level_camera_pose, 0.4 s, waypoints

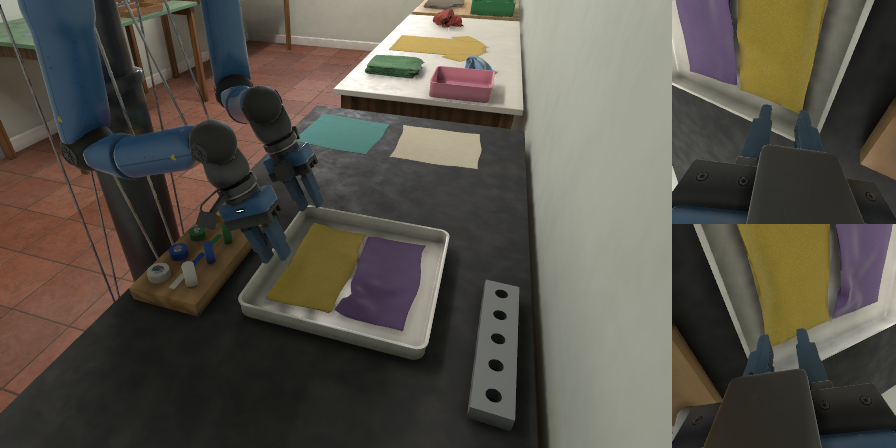R -109 510 630, 39 91 -13, 87 -41 -28, 29. L -53 511 805, 40 91 -13, -86 42 28, 29. Base. Camera 594, 0 58 82, 100 0 0
R473627408539591487587459472029 L487628451540591487414542528029 B500500500

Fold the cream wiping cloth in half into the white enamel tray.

R493621424530595491590468471034 L507621468530595490410532529037
